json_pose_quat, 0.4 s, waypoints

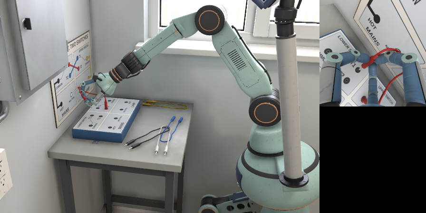R 667 4 914, 75 26 -61, 44 -88 16, 10, tips 0 -16 132, 11 7 131, -10 6 131. Base. Camera 167 1156 1465, 15 -89 -43, -99 -17 1
{"arm": {"position": [0.667, 0.004, 0.914], "rotation": [0.029, -0.864, -0.239, -0.442], "gripper": 0.010, "thumb": [0.000, -0.016, 0.132], "index": [0.011, 0.007, 0.131], "middle": [-0.010, 0.006, 0.131]}, "base": [0.000, 0.000, 0.000]}

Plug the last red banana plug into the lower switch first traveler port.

{"arm": {"position": [0.680, 0.009, 0.894], "rotation": [0.023, -0.848, -0.255, -0.464], "gripper": 0.000, "thumb": [0.000, -0.006, 0.126], "index": [0.001, 0.001, 0.124], "middle": [-0.001, 0.001, 0.124]}}
